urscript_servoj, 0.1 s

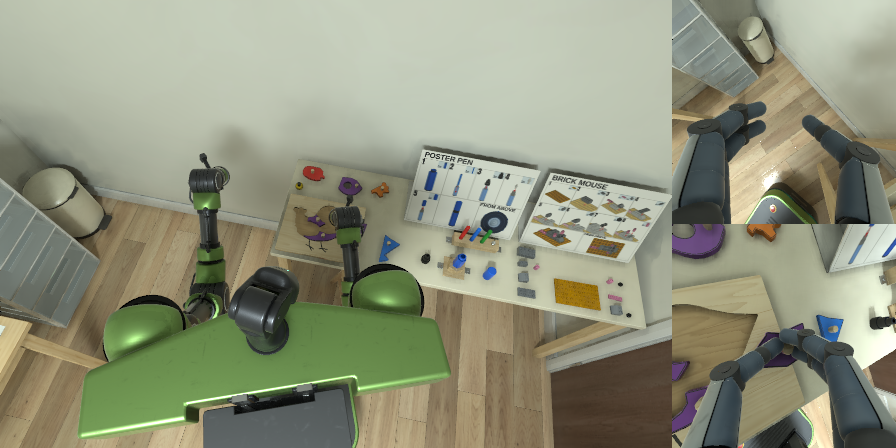R joints 2 2 113 6 -84 110, 542 -295 856, 20 -52 -83, -55 -76 35, 1, tips 0 -9 145, 12 4 144, -12 14 146. L joints -6 25 102 5 -87 110, 697 220 993, 41 49 -77, 49 -83 -27, 39, tips 0 29 145, 12 -27 146, -12 -27 146. Torso joints 589. Base. Camera -128 -58 2176, 45 -11 -88, -16 -99 4
servoj([0.0316, 0.0311, 1.9749, 0.1081, -1.4738, 1.9281]) # right
rq_move(253) # right
set_thumb([0.000, -0.009, 0.145]) # right
set_index([0.012, 0.004, 0.144]) # right
set_middle([-0.012, 0.014, 0.146]) # right
servoj([-0.1070, 0.4432, 1.7744, 0.0861, -1.5156, 1.9156]) # left
rq_move(176) # left
set_thumb([0.000, 0.029, 0.145]) # left
set_index([0.012, -0.027, 0.146]) # left
set_middle([-0.012, -0.027, 0.146]) # left
set_torso([0.589])
set_base([0.000, 0.000, 0.0000])

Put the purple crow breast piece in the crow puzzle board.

servoj([-0.0938, 0.0617, 1.8845, 0.0980, -1.4125, 1.9407]) # right
rq_move(255) # right
set_thumb([0.000, -0.004, 0.142]) # right
set_index([0.012, 0.004, 0.145]) # right
set_middle([-0.012, 0.006, 0.143]) # right
rq_move(175) # left
set_base([0.000, 0.000, 0.0003])
